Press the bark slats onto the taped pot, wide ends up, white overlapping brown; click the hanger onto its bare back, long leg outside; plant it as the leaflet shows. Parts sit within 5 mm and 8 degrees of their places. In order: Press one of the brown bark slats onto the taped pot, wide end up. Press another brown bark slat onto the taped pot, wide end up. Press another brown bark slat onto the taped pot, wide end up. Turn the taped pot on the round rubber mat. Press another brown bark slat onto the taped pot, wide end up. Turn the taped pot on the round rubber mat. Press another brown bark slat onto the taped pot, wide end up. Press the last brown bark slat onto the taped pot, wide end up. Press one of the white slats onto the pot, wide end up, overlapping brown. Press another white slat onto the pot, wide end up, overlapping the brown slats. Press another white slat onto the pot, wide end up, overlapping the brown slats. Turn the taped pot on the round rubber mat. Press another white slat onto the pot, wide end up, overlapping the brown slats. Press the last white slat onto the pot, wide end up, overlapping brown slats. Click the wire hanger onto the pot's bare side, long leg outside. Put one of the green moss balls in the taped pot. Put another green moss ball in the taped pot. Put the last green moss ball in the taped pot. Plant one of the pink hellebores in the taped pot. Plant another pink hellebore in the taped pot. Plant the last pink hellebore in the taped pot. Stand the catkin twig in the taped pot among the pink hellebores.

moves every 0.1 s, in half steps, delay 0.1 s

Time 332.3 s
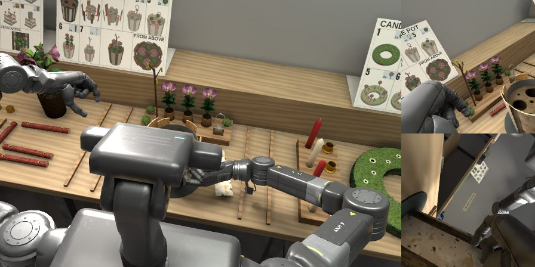C546 R506703411423509563436501423029t516517608i516576608m507545562r490543556l478542551e606663350 L437653418539592498456517412026t515482624i515425625m507456574r490460566l478461559e359645345

Rt497491507i499508508m500498507r500499504l500499503
Rt496494505m500499508r500498507l501498506
Ri500501500m500500506r500499504l500499503
R501498498t498500501i500499499m500500505r500501504
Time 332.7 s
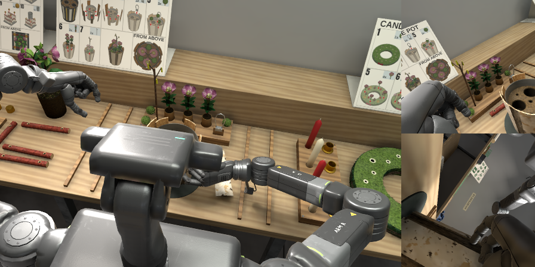C546 R506703411423509564436501423042t513507615i515584616m507543569r490541560l478540554e607663350 L437653418539592498456517412026t515482624i515425625m507456574r490460566l478461559e359645345

R503498497t499502500r500500502l500500502
R504498495t502503500r500500502
R507500492t503503499
R513498488t503503499r500499501l501500502
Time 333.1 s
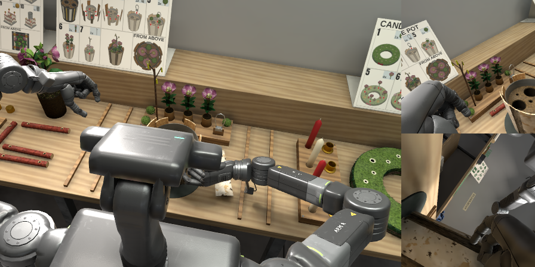C546 R506703411423509563436501423041t512507616i515584615m507543574r490541564l478540558e607663349 L437653418539592498456517412026t515482624i515425625m507456574r490460566l478461559e359645345

R522496483t502503498r500499501
R531492475498500499500t501501499
R538488474491502496500r500500501
R544488480482506491500
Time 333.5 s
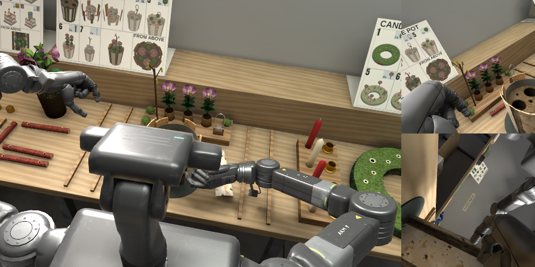C546 R510702408423510563436501423038t515511614i515584615m507543574r490540565l479539559e610662346 L437653418539592498456517412026t515482624i515425625m507456574r490460566l478461559e359645345

R543488493472512483500
R538494508462516477500
R532496518454518474500e496418516
R531498525451518473500e487414523
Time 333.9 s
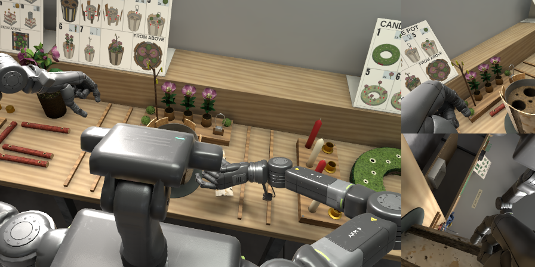C546 R519701407430529565431494428038t515510614i515584615m507543574r490540566l479540560e614653342 L437653418539592498456517412026t515482624i515425625m507456574r490460566l478461559e359645345

R534498528449520470500e479414528
R536500529449520470500
R537500527449520472500e464428531
R538500529447520471500e464452531
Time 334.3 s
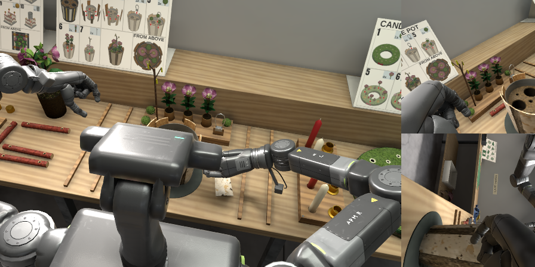C546 R526703412448563557420486442038t515510614i515584615m507543574r490540566l479540560e610636347 L437653418539592498456516412026t515482624i515425625m507456574r490460566l478461559e359645345

R538506529447520471500e463472535
R534514530449522472500e462488537
R526526527451526473500e461504541
R514542525451530471500e457520546
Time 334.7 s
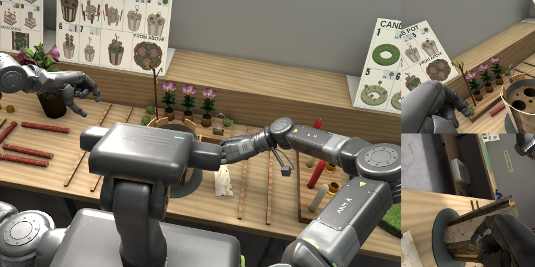C546 R534705417469588535410485459038t515510614i515584615m507543574r490540566l479540560e603629354 L437653418539592498456517412026t515482624i515425625m507456574r490460566l478461559e359644345

R503552520457530473500e455526545
R492560516462530475500e453530544
R487556512471528480500e459532536
R488540508480522484500e468526527
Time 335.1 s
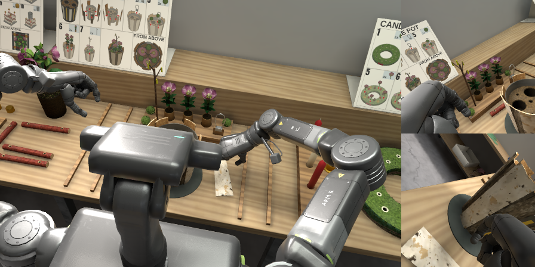C546 R536716421492599510402494482038t515510614i515584615m507543574r490540566l479540560e594635363 L437653419539592498456517412026t515482624i515425625m507456574r490460566l478461559e359644345

R494522504488512491500
R498508499
R501502496500502500500
hold
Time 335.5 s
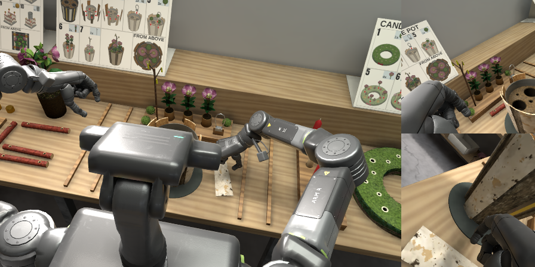C546 R534722422500600499400500492038t515510614i515584615m507543574r490540566l479540560e589638367 L437653418539592498456517412026t515482624i515425625m507456574r490460566l478461559e359644345

hold
R501506498
R501516498
R503528497
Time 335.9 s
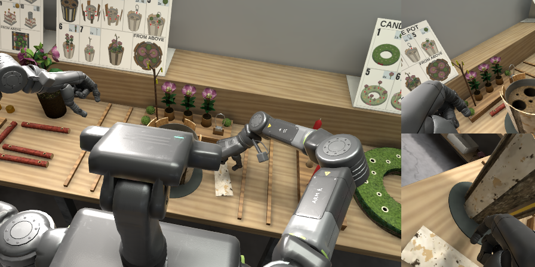C546 R534722422500600500400500493038t515510614i515584615m507543574r490540566l479540560e589638367 L437653418539592498456517412026t515482624i515425625m507456574r490460566l478461559e359644345

R503532499
R503532499
R501526498
R501518498
